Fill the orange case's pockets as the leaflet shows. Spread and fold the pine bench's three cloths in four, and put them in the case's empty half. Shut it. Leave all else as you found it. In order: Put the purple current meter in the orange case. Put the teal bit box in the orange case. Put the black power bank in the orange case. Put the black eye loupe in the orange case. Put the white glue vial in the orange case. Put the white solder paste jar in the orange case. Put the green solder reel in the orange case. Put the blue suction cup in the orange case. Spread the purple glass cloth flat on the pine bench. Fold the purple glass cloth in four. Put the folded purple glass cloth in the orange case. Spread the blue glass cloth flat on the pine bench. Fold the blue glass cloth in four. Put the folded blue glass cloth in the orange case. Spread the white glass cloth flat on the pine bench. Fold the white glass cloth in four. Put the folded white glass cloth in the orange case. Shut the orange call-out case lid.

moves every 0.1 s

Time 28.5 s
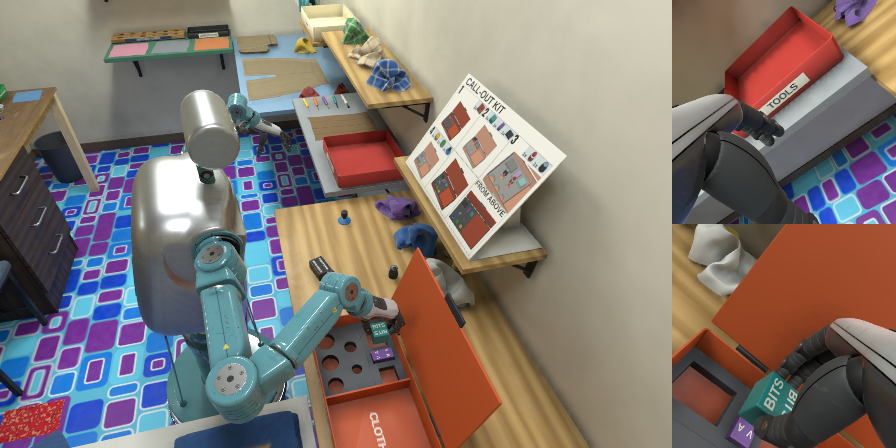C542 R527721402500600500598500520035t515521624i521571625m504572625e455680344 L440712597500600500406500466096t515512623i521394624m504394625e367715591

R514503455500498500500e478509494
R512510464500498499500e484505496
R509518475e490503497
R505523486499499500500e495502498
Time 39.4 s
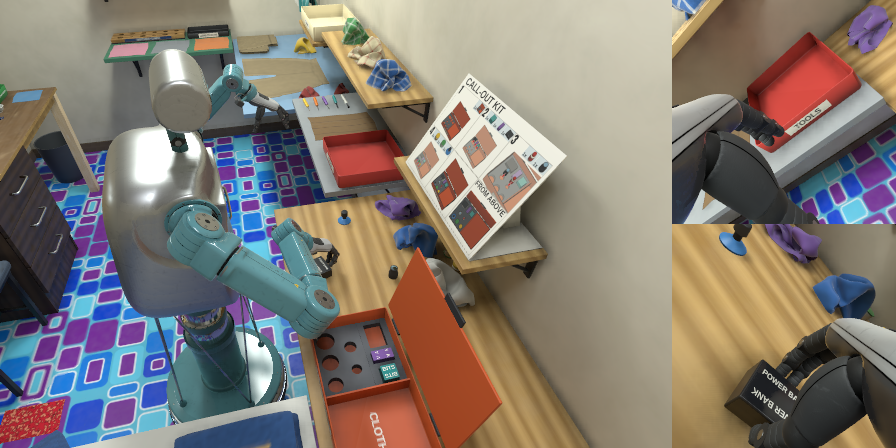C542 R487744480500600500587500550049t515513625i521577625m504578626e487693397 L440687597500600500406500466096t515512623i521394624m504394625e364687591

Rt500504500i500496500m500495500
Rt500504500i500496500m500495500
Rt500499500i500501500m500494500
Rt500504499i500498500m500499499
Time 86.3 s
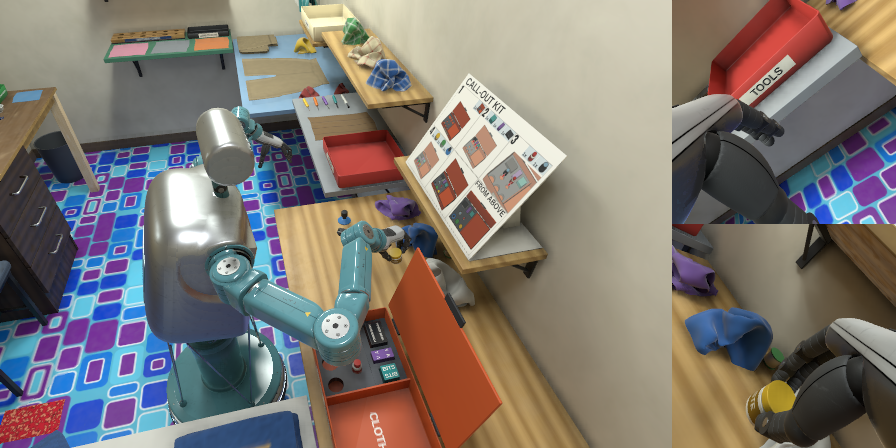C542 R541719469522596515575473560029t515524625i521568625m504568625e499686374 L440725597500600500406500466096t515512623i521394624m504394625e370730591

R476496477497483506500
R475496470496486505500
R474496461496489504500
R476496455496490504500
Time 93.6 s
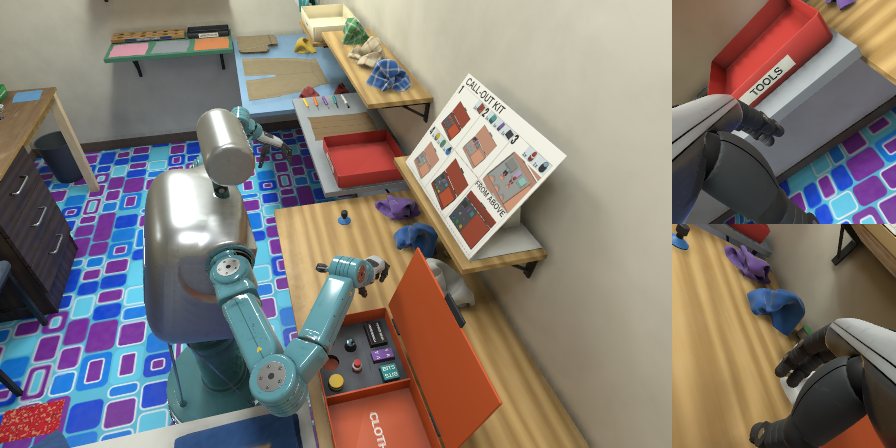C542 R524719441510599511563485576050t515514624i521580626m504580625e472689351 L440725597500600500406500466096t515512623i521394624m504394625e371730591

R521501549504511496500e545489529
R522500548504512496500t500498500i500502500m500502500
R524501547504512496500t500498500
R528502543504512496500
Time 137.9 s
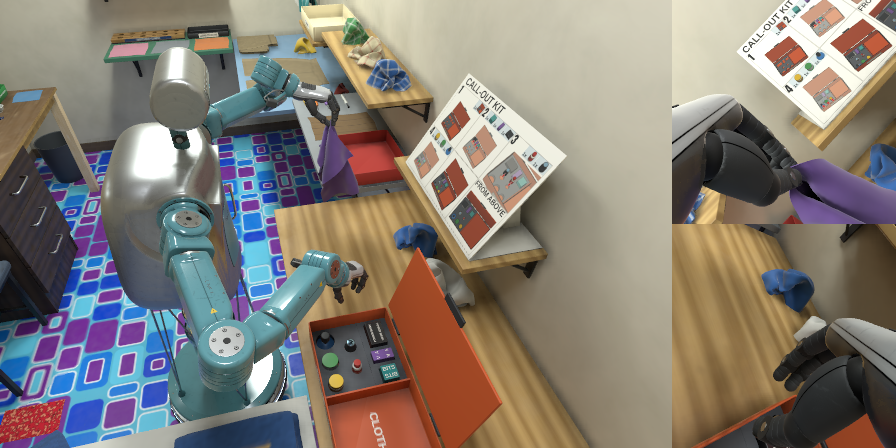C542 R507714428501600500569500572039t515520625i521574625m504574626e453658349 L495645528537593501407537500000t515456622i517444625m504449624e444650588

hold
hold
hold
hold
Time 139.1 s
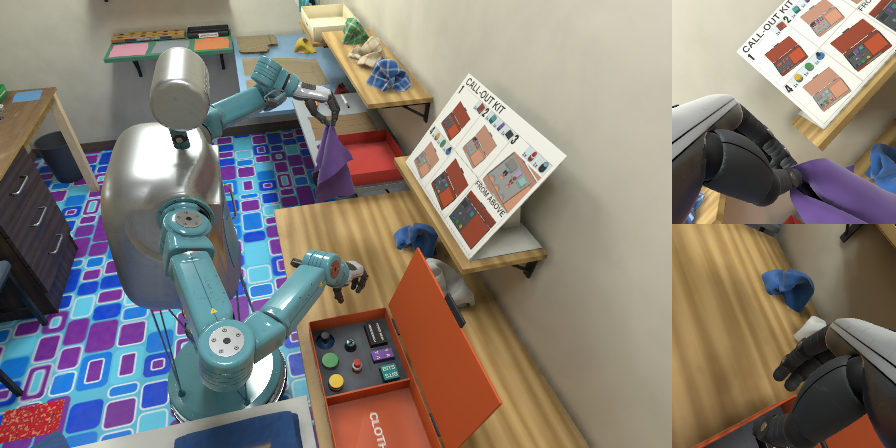C542 R507714428501600500569500572039t515520625i521574625m504574626e453658348 L495645528537593501407537500000t515456622i517444625m504449624e444650588

hold
hold
hold
hold
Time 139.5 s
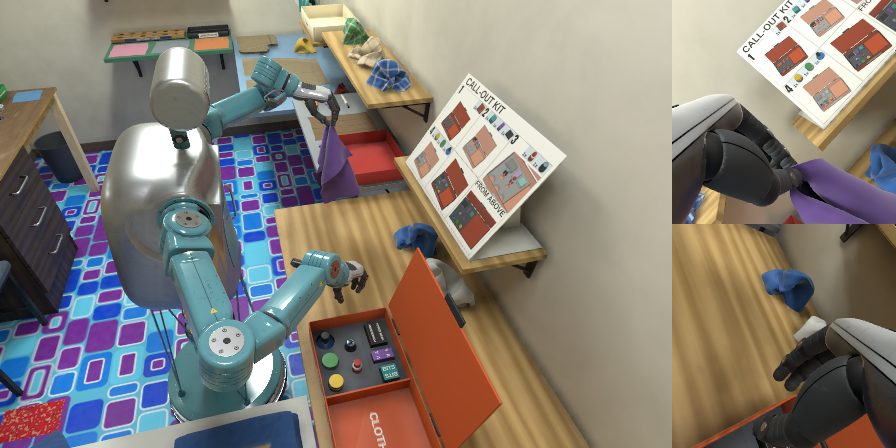C542 R507714428501600500569500572039t515520625i521574625m504574626e453658348 L495645528537593501407537500000t515456622i517444625m504449624e444650588

hold
hold
hold
hold
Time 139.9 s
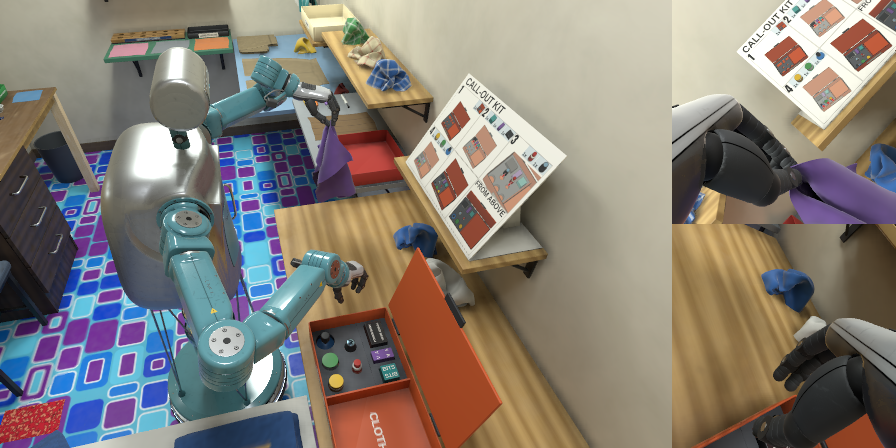C542 R507714428501600500569500572039t515520625i521574625m504574626e453658348 L495645528537593501407537500000t515456622i517444625m504449624e444650588

hold
hold
hold
hold
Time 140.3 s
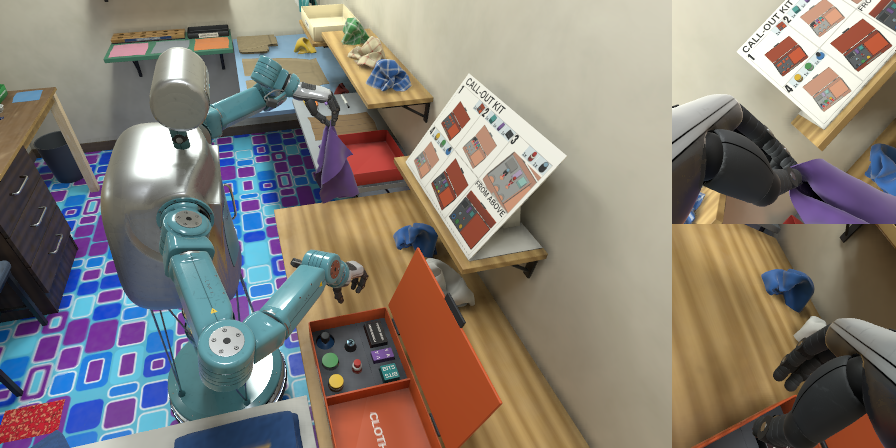C542 R507714428501600500569500572039t515520625i521574625m504574626e453658348 L495645528537593501407537500000t515456622i517444625m504449624e444650588

hold
hold
hold
hold
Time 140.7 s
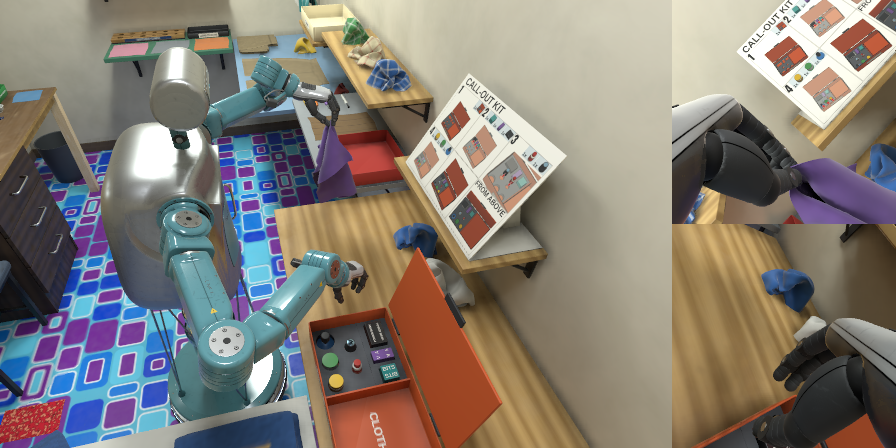C542 R507714428501600500569500572039t515520625i521574625m504574626e453658348 L495645528537593501407537500000t515456622i517444625m504449624e444650588

hold
hold
hold
hold
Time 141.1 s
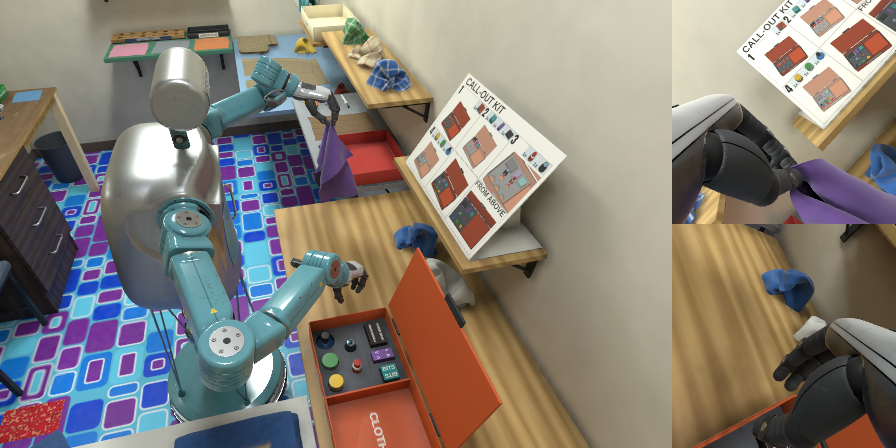C542 R507714428501600500569500572039t515520625i521574625m504574626e453658348 L495645528537593501407537500000t515456622i517444625m504449624e444650588

hold
hold
hold
hold
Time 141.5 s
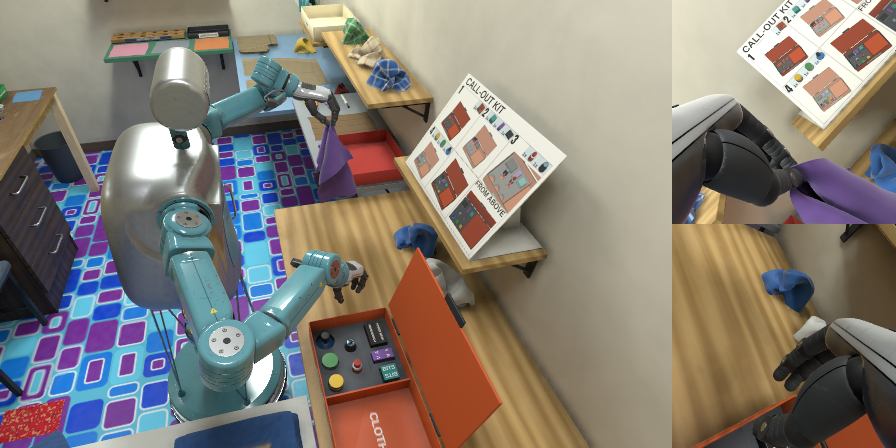C542 R507714428501600500569500572039t515520625i521574625m504574626e453658348 L495645528537593501407537500000t515456622i517444625m504449624e444650588

hold
hold
hold
hold
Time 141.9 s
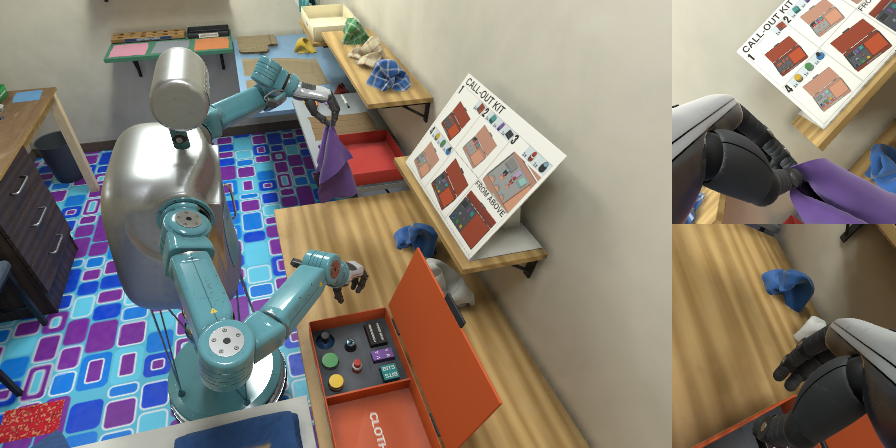C542 R507714428501600500569500572039t515520625i521574625m504574626e453658348 L495645528537593501407537500000t515456622i517444625m504449624e444650588

hold
hold
hold
hold
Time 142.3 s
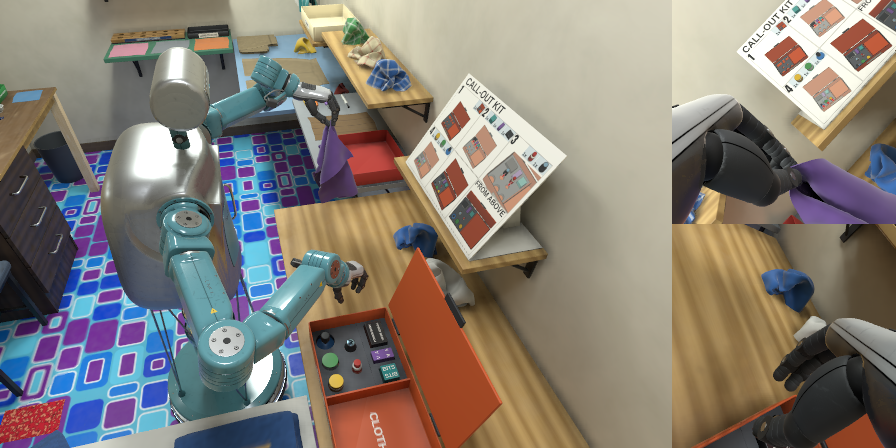C542 R507714428501600500569500572039t515520625i521574625m504574626e453658348 L495645528537593501407537500000t515456622i517444625m504449624e444650588

hold
hold
hold
hold
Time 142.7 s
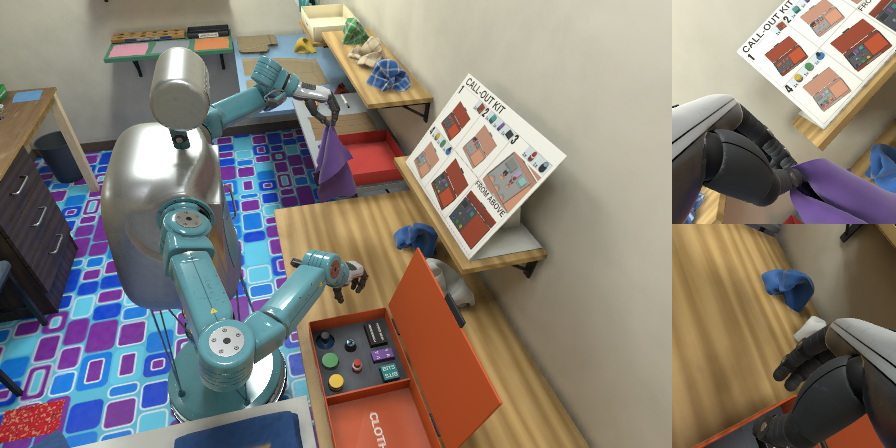C542 R507714428501600500569500572039t515520625i521574625m504574626e453658348 L495645528537593501407537500000t515456622i517444625m504449624e444650588

hold
hold
hold
hold
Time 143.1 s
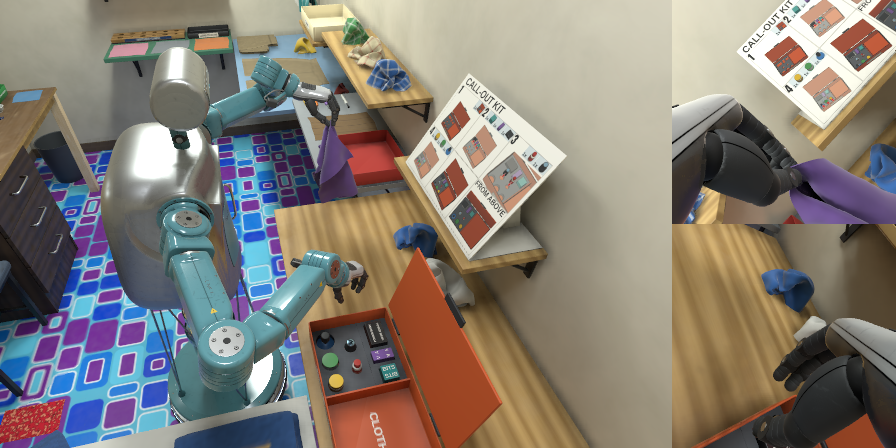C542 R507714428501600500569500572039t515520625i521574625m504574626e453658348 L495645528537593501407537500000t515456622i517444625m504449624e444650588

hold
hold
hold
hold
hold
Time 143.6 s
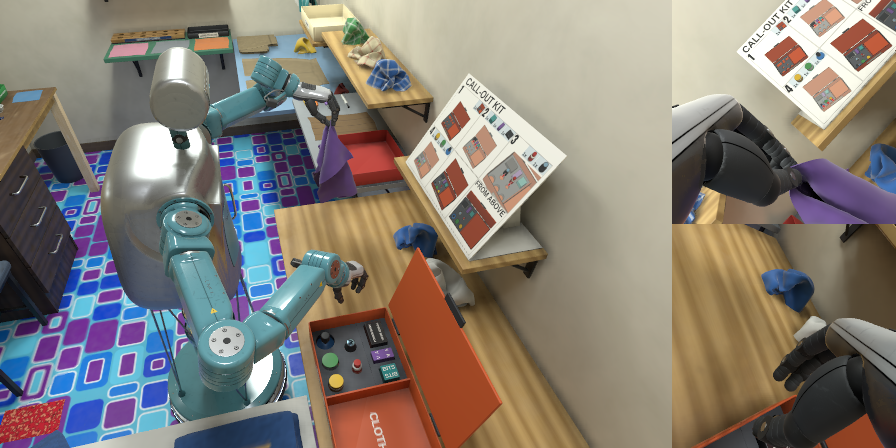C542 R507714428501600500569500572039t515520625i521574625m504574626e453658348 L495645528537593501407537500000t515456622i517444625m504449624e444650588

hold
hold
hold
R500498503502500502500 L500500500500501500500
R500495506504501503500 L500500501500503500500e494498506
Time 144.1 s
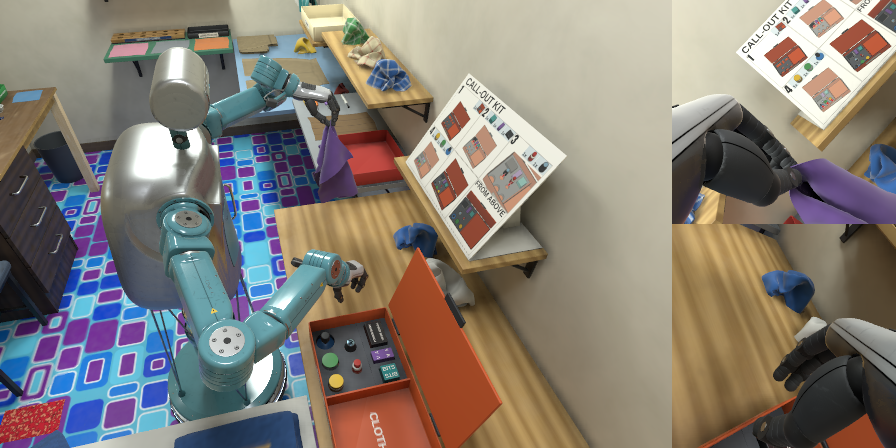C542 R507714429499600502569499572039t515520625i521574625m504574626e453658349 L495645528537593501407537501000t515456622i517444625m504449624e444651588

R500490511507502506500 L500500501500506500500e492499507
R500486515510502509500 L500499501500508500500
R500483518511503511500 L500499501499509500500
R500483519512503511500 L500500500499510500500
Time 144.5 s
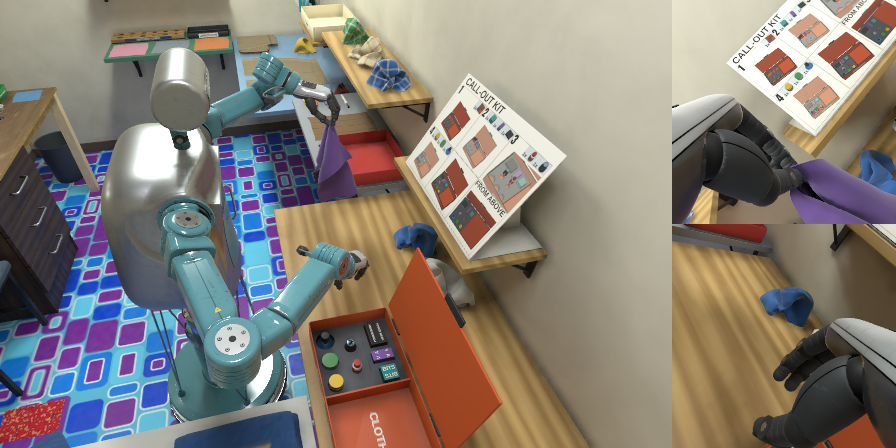C542 R506708436487598516572499569039t515520625i521574625m504574626e455658350 L495645528537593496408537511000t515456622i517444625m504449624e440651591

R500483519512503511500 L500501501500510500500
R500484519513503511500 L500500501500510500500
R500484519513503512500 L500500500500510500500
R500485519513503512500 L500500500500510500500
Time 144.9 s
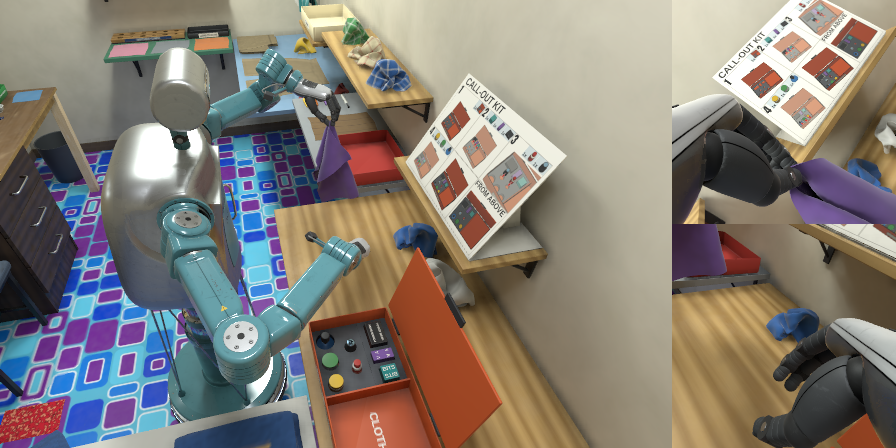C542 R506700444472590534575499566039t515520625i521574625m504574626e459659352 L495645528536593491410537525000t515456622i517444625m504449624e437654593

R500484519512503511500 L501500501500510500500
R500485520512503511500 L501500501500510500500
R500486520512503511500 L500500501500510500500
R500486520513503511500 L500500501500510500500
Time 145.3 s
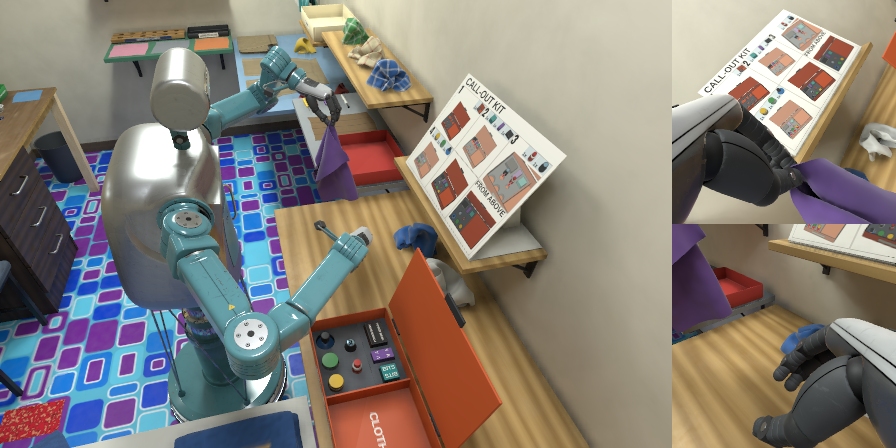C542 R506694453461577550578499562039t515520625i521574625m504574626e463661355 L495645529534593486415537537000t515456622i517444625m504449624e435657595

R500485521513504511500 L500500500499510500500
R500486522513504511500 L500500500499510500500
R501487523513505510500 L500500501500510500500
R501487523513505510500 L501500501500510500500
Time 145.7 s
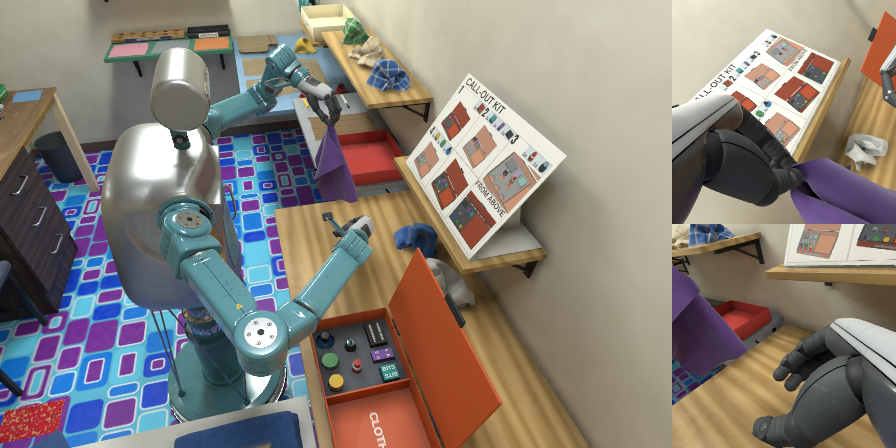C542 R506687463454560566582500557039t515520625i521574625m504574626e466663358 L495645529532593481421537549000t516456622i517444625m504449624e434659595

R501486524513505510500e508504508 L501500500500510500500
R501487524513506510500 L500500500500510500500
R501488524513506510500 L500500501500510500500
R501489524513505510500 L501500501500510500500
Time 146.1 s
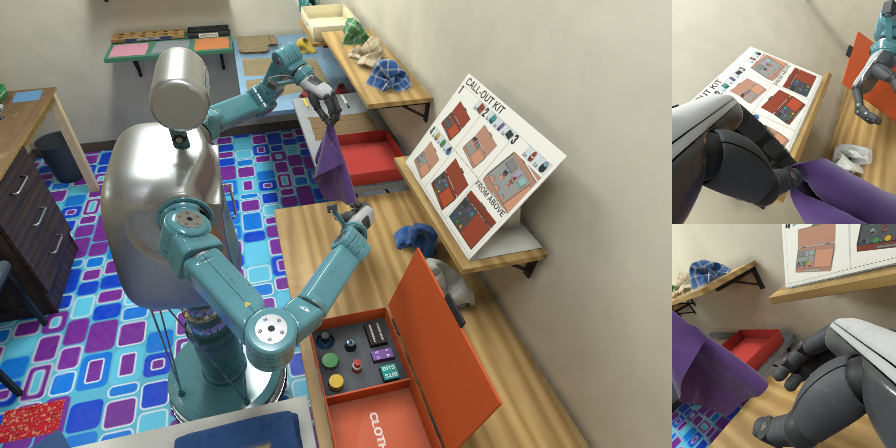C542 R506681474452539578586503551039t515520625i521574625m504574626e469666361 L495645529528593477429537560000t516456622i517444625m504449624e434660595

R502488525513505510500 L501500500500510500500
R501488525513506510500 L500500500500510500500
R500488525513506510500 L500500500500510500500
R500488524512505510500 L500500501500510500500
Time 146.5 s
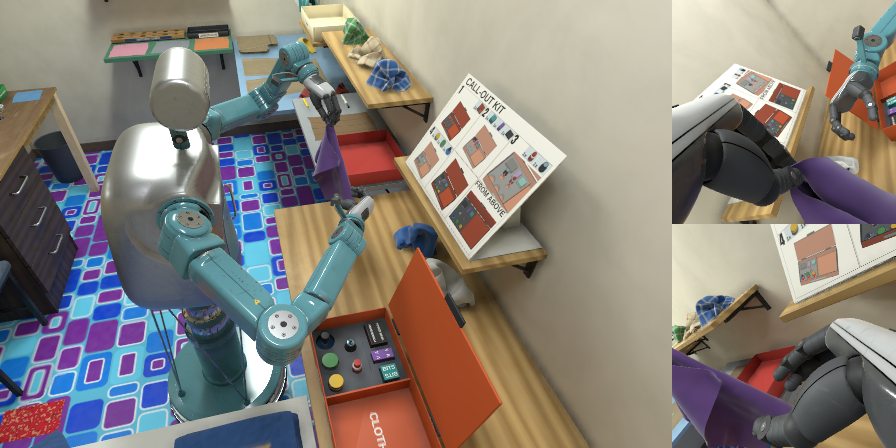C542 R507675484454517587589506545039t515520625i521574625m504574626e473670366 L495645529525593473439537570000t516456622i517444625m504449624e435662594

R501489523511505509500 L501500501500509500500
R501491520510505507500 L501500500500507500500
R500493514508503505500 L500500500500505500500
R500496508505502503500 L500500500500503500500
